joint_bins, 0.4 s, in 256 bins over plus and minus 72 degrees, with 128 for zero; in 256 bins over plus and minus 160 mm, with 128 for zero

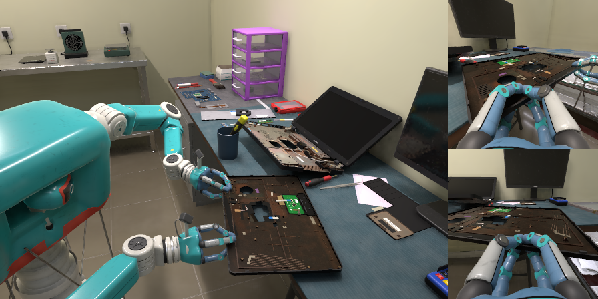R joints 75 17 -76 93 153 48 48, 551 155 23, 75 66 -3, 45 -54 -71, 1, tips 0 -6 122, 6 0 122, 0 8 123, -8 0 123. L joints -4 75 -21 141 -45 -46 -122, 451 335 22, 99 -15 -3, -9 -69 71, 1, tips 0 5 122, 7 0 122, 0 -9 123, -9 0 123. Torso joints 201. Camera 782 -343 564, -39 79 -47, 89 45 0

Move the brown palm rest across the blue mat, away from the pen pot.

131 142 133 121 129 100 135 0 128 128 128 128 128 128 128 128 128 128 128 128 165 106 107 127 149 103 94 0 128 128 128 128 128 128 128 128 128 128 128 128 128
